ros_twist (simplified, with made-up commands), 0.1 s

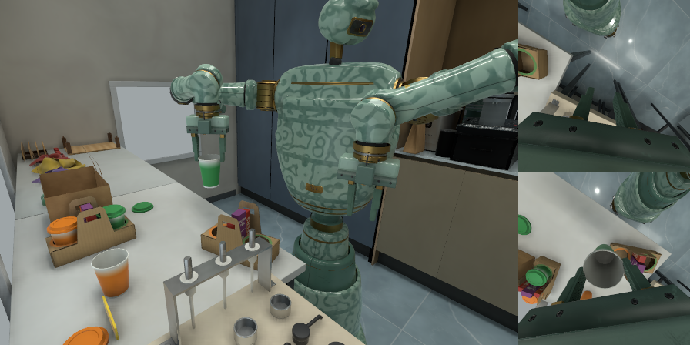R 380 -237 253, -1 -1 -100, -50 86 -1, 65. L 357 199 197, 0 0 -100, -10 99 0, 35. Base. Camera 904 313 456, -77 -55 -32, -58 81 1

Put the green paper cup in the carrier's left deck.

right_twist: {linear: {x: 0.035, y: 0.282, z: -0.001}, angular: {x: 0.07, y: 0.02, z: 1.78}}
right_gripper: {position: 0.064}
left_twist: {linear: {x: 0.000, y: 0.000, z: 0.000}, angular: {x: 0.00, y: 0.00, z: 0.00}}
left_gripper: {position: 0.035}
cmd_vel: {linear: {x: 0.000, y: 0.000}, angular: {z: 0.00}}
